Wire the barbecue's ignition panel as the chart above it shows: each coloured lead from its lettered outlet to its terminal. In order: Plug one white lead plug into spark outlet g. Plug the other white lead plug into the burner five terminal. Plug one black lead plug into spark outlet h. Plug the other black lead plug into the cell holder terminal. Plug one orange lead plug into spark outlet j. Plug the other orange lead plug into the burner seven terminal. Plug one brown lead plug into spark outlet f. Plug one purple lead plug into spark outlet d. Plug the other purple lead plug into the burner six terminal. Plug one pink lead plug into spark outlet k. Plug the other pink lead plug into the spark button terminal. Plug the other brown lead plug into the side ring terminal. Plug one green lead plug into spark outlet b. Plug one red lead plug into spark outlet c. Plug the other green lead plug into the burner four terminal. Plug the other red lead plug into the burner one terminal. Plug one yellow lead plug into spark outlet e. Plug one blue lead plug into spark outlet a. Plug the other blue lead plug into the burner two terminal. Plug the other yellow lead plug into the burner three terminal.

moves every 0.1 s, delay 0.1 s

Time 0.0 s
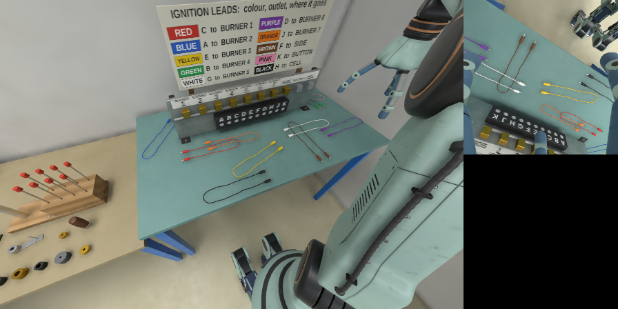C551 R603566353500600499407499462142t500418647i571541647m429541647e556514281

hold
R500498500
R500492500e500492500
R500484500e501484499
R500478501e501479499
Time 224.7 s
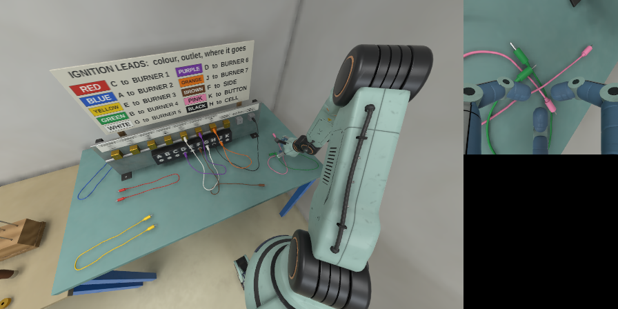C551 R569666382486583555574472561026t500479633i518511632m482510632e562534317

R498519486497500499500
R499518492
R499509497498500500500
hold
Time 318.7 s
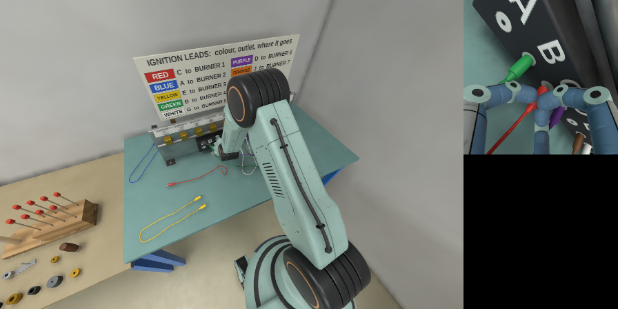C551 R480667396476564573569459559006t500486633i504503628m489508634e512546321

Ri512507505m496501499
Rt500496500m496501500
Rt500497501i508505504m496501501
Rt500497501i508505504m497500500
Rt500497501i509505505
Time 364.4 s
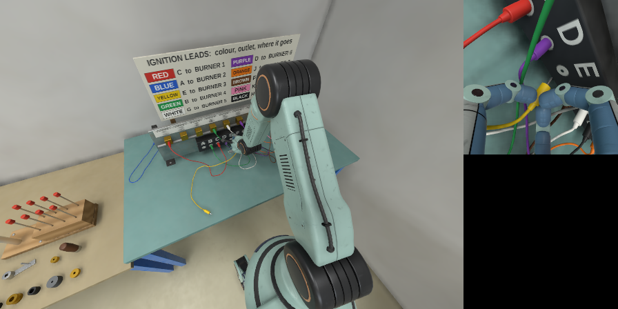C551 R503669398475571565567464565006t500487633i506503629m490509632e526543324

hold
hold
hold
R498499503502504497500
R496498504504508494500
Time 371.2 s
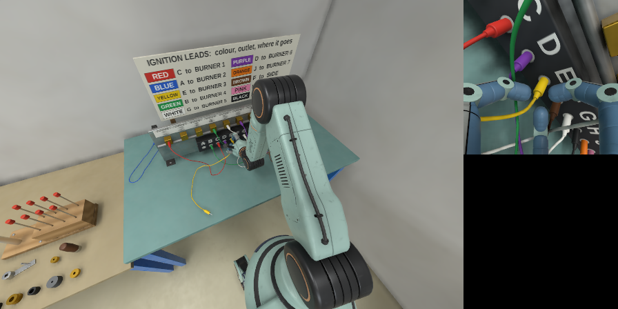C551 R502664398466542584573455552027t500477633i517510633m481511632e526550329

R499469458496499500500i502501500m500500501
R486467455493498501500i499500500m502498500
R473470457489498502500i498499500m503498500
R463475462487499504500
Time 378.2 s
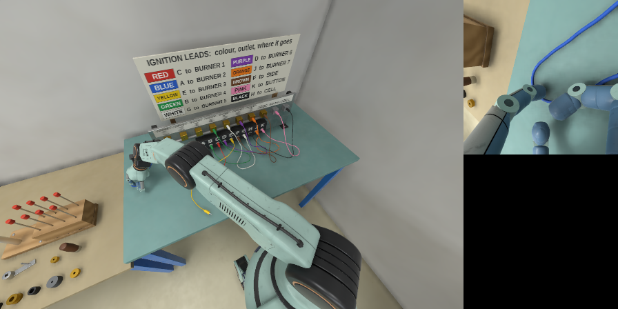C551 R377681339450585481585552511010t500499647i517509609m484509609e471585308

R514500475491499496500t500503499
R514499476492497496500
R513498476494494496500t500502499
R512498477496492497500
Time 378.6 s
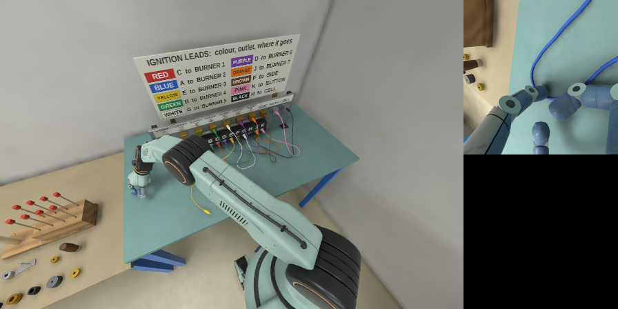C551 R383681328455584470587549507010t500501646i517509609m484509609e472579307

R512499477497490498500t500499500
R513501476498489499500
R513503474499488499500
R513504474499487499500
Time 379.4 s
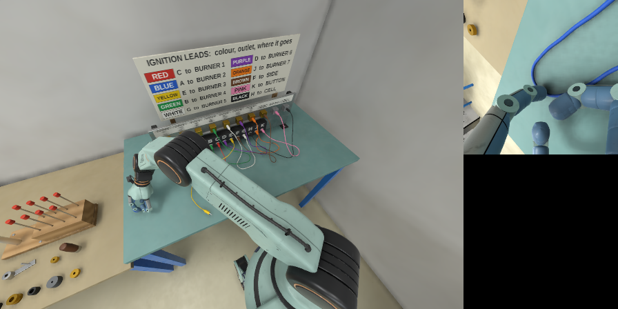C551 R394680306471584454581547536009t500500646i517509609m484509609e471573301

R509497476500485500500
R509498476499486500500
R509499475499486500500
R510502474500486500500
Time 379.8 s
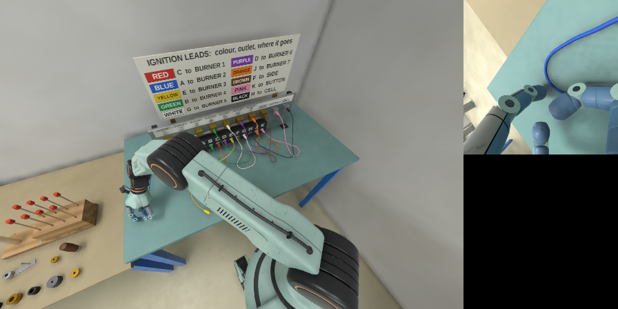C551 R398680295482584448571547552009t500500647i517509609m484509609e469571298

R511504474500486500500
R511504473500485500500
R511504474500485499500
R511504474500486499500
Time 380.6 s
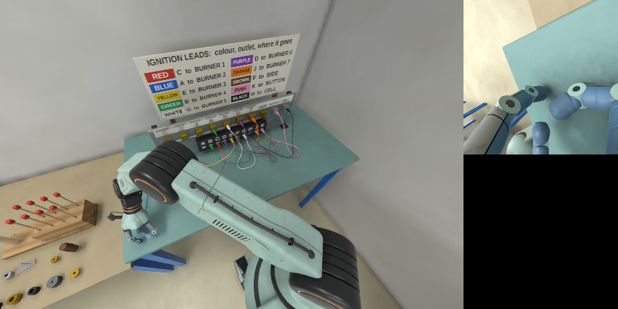C551 R406680276501584445547548574009t500501646i517509609m484509609e466569290

R500500500t500499501
hold
R500499500500501500500
R498490505500503501500
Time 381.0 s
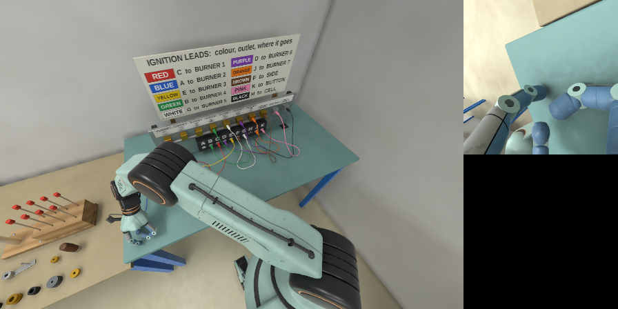C551 R406680276502584445547547574009t500499647i517509609m484509609e466568289

R496481511501507502500
R492479521502515501500t500501500
R489482530501522500500
R487487535500525500500
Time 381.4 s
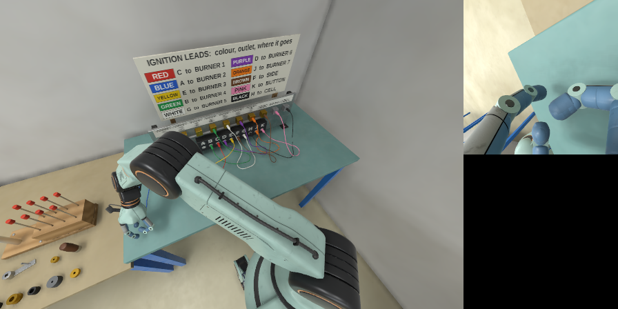C551 R403672285490585448561547564009t500500647i517509609m484509609e470562293

R486491536500525500500
R485495536500526500500
R485498536500525500500
R488503531499519500500
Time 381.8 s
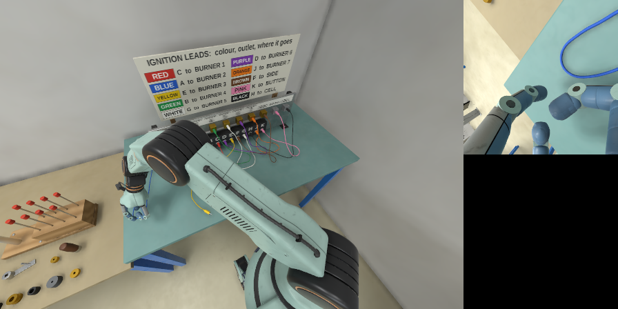C551 R396670301472585455581546536009t500500647i517509609m484509609e474561298

R491507523499512500500
R495505513500506501500
R498501503501502501500
hold
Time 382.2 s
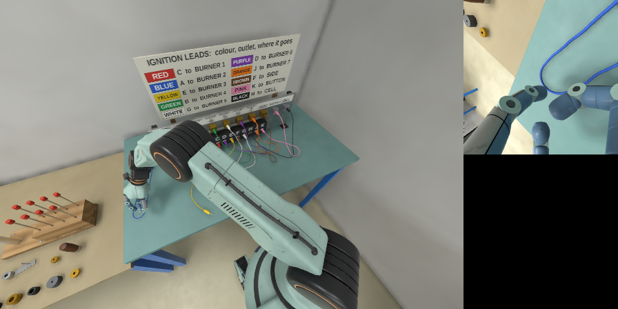C551 R393672307466584458584547526009t500500647i517509609m484509609e474564300

hold
R500500500
hold
R499506500
R497516500499500499500
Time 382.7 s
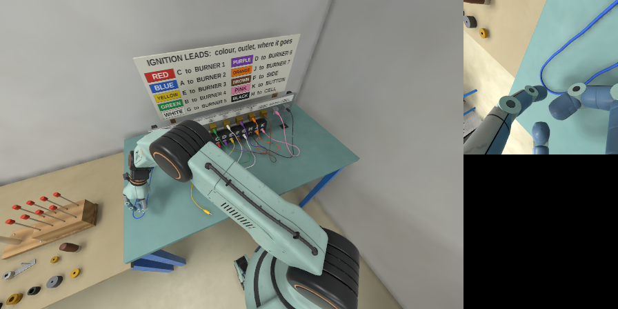C551 R393672307466584458584547527009t500500647i517509608m484509609e474564300

R496520501
R497517501
R499512500
R500508500
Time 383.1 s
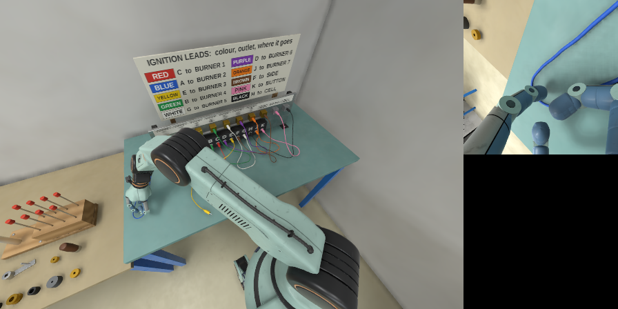C551 R392680307467584457585546526009t500500647i517509608m484509609e471571301

R500505500
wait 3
R500502500
R501503497t500500499
R503503491
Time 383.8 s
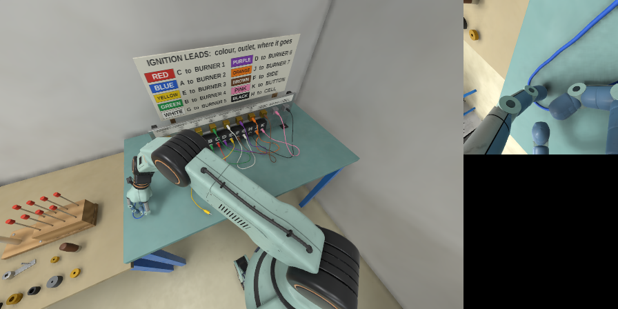C551 R392681307467584458584547526009t500500647i517509608m484509609e471571302

R506503484t500500499
R507503480
R508503477
R508503476
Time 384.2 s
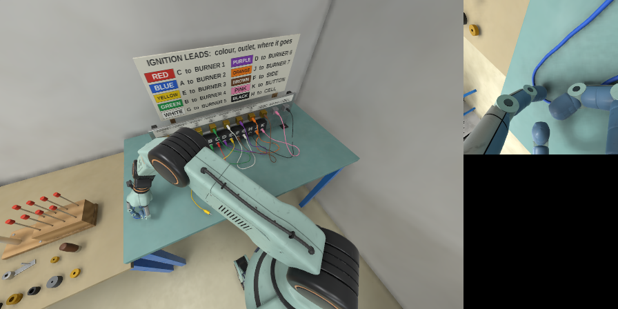C551 R394681301466584458584547526009t500500646i517509608m484509609e471566298

R509504475t500500501
R509504474
R510504473
R510504473
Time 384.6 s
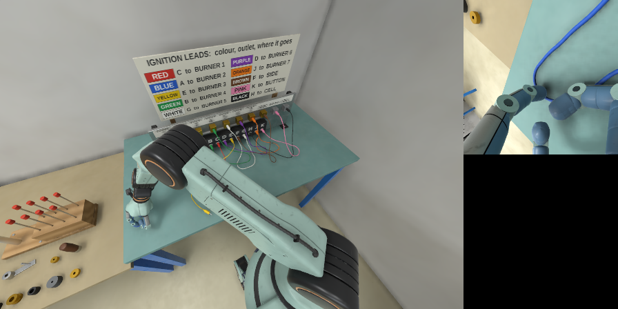C551 R398681291466584458584547526009t500499647i517509608m484509609e471561294

R510504473
R510504473t500501500
R509504475
R509504477499500499500
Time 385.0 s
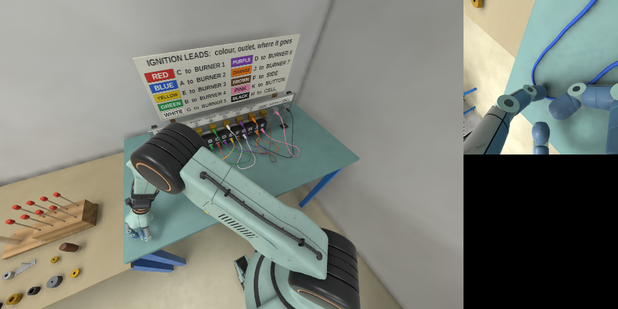C551 R402681280466584458584547526009t500499647i517509608m484509609e471557290

R508504478t500502500
R508504480
R506504485
hold
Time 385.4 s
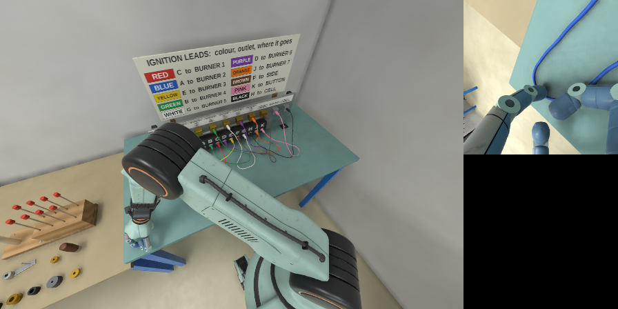C551 R405680273466584458584547526009t500500647i517509608m484509609e471554286

hold
hold
R500502500500500500500
R499499503501500501500
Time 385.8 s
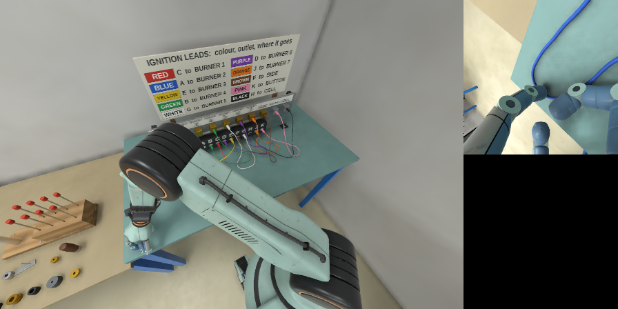C551 R405680272466584458584547526009t500500647i517509608m484509609e472554286

R497495507
R496490510
R496478512t500499500
R496466512
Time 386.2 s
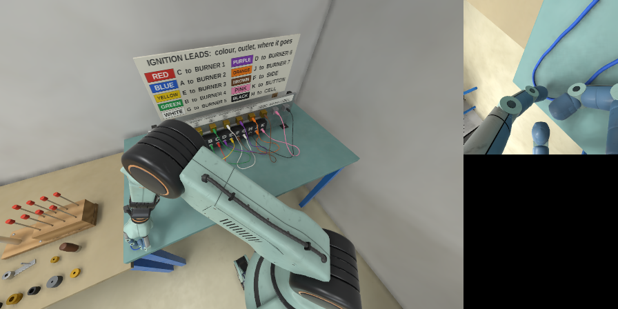C551 R404675276466584458584547526009t500501647i517509608m484509609e474551287

R497459510
R498459507
R498473504
R499492501500500499500
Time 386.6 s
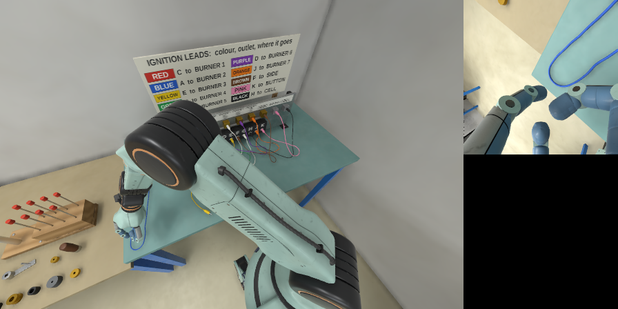C551 R402660279465584459584548526009t500500647i517509608m484509609e480543286

hold
R500500500
Rt500499500
Rt500488504i503502511m497502511
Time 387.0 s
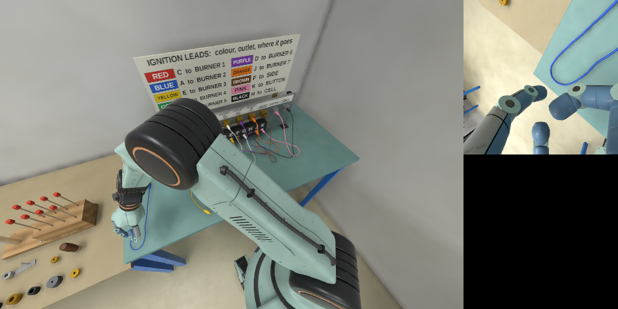C551 R402660279466584459584547526009t500500647i517509608m484509609e480543286

Rt500465509i517510531m482510531
Rt500436504i540524537m460523537
Rt500438498i548528525m452528525
Rt500453491i535520509m465520509
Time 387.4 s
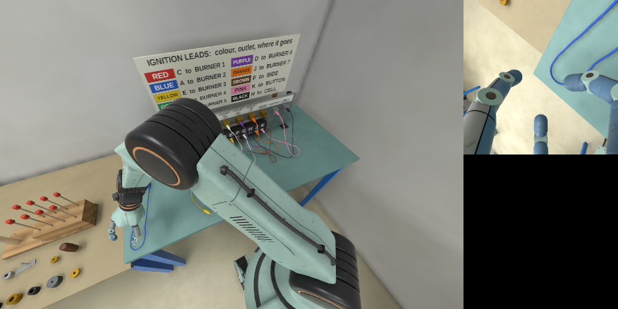C551 R402660279466584458584547526102t500441654i551530647m449530647e480543286

hold
Ri508505499m492504499
hold
R500500501t500505500i496498499m504498499
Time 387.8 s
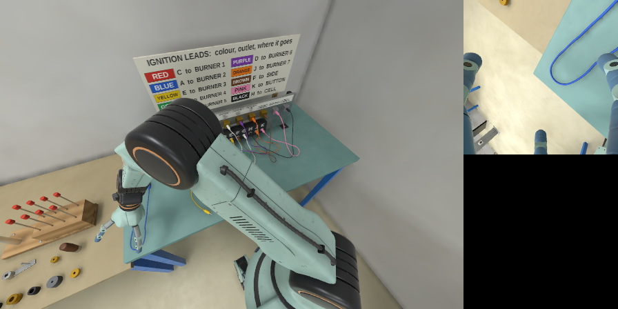C551 R402660279466584458584547526142t500418647i571541647m429540647e480543286

R498496505501501501500t500514500i490494500m510495500
R497493510502502503500m509495499
R498492514504502506500t500509499i491495499m509495499
R498493516507502508500t500505499i491495499m509495499
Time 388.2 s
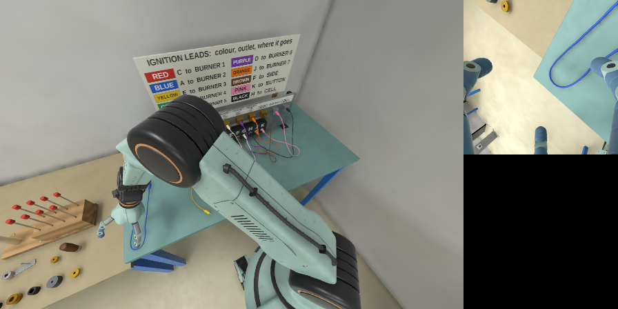C551 R401657283461584462583550526120t500432647i560534647m441534647e482541287

R498494515509502508500t500504500i491495500m510494500
R498495513510502507500t500505500i490494500m511494500
R498497513510501506500t500507500i489494500m511493500
R498497513510501506500t500508500i490494500m511494500
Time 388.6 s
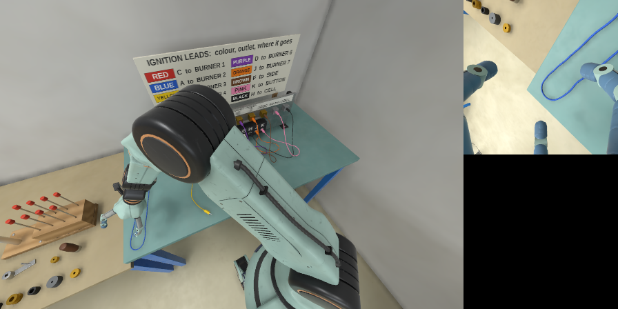C551 R400655290451584475578555532097t500439646i547527647m453527646e485537286

R499497513511501505500t500508500i490494498m511494497
R499498513512501504500t500508500i490494494m511494493
R498498512512501503500t500508500i490494491m511493489
R498498512512500502500t500509500i488493488m511494489
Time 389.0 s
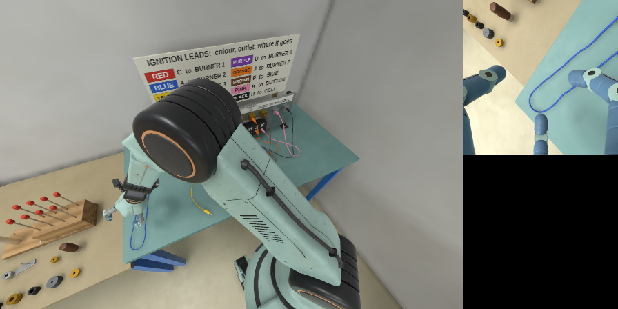C551 R399654296446583489575553540069t500449646i534520641m468519640e487535284

R498499512512500502500t500512495i489494492m510494493
R498500512512500501500t500512491i490494495m509495497
R499500513513500499500t500512488i492495498m505497499
R499500512513500499500t500512490m505497499
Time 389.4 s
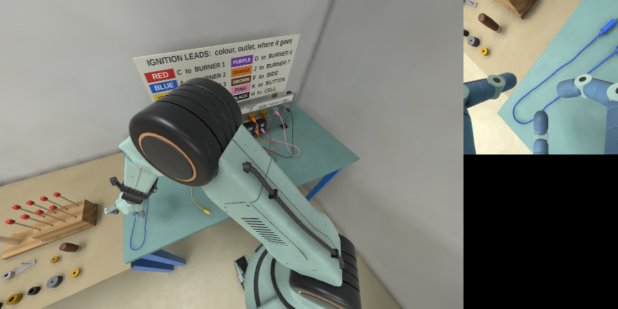C551 R399654302445584505574546550041t500464638i522513633m479513633e487534283

R498500511512500498500t500509495i496498500m503498500
R497500512512501498500t500507498i498499500
R497500513512501497500t500505500
R498501512511500496500t500505500
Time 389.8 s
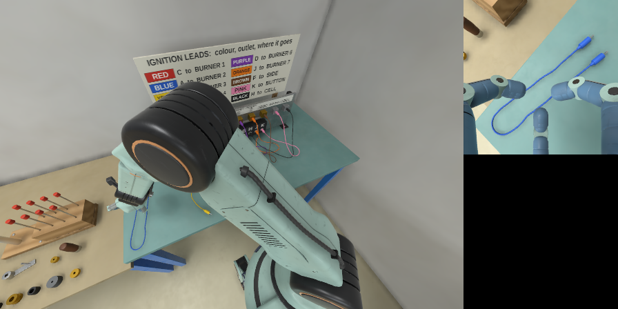C551 R398654308448583520575534557029t500475633i519511633m481511633e485535281

R498502512511500494500i499500499m501499499
R498502512511500494500t500504499i496498498m504498498
R498503512510500494500t500500499i499500500m501500500
R497503512510500493500t500501500i501500501m499500501
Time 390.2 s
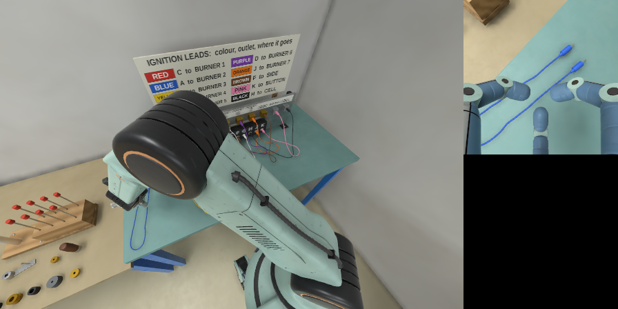C551 R398655314455583532577518561023t500479632i516510632m484510632e482537280

R497503512509501492500m498501501
R497504512509501492500
R498505512508501492500
R498506512507501491500
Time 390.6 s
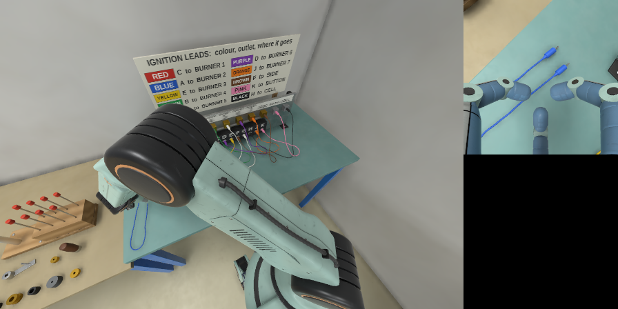C551 R397657319465583543579501562026t500479633i518510633m482510633e478542279

R498507512506501491500
R498508512506501491500
R497510512505501490500
R497513512503501490500
